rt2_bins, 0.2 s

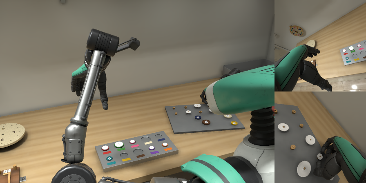R 631 -412 852, 0 1 -100, 100 3 0, 16, tips 17 25 107, 17 68 108, 6 44 74, -9 40 66, -22 39 60. L 467 284 1185, 0 0 -100, -100 0 0, 96, tips 15 12 123, 21 -106 124, 4 -106 125, -13 -107 122, -28 -104 102. Base. Camera -242 613 1578, 75 -50 -44, -57 -82 -3

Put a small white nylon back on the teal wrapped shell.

0 128 128 128 128 128 128 230 129 133 129 129 124 128 128 128 128 128 128 128 128 128 128 128 128 128 128 128 128 0 128 128 128 128 128 128 128 128 128 128 128 128 128 128 128 128 128 128
